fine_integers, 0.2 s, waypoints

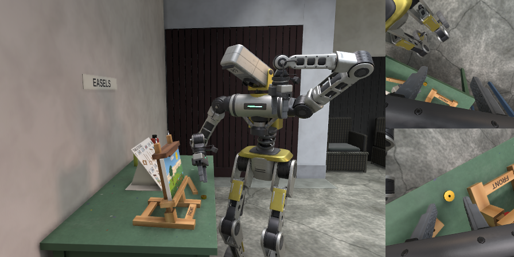R 337 -170 770, 33 35 -88, 88 21 42, 48. L 270 165 1103, -10 -3 -99, 73 67 -9, 78. Base. Camera 1363 456 1198, -82 -55 -14, -55 83 -1
33716,-17033,77000,17842,23937,7642,4778,27019,16456,110263,-12341,-28057,1030,7795,0,0,0

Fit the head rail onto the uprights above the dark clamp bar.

33501,-17012,77448,25399,19398,6189,4778,27023,16472,110331,-12391,-28000,1071,7795,-7,-5,-3
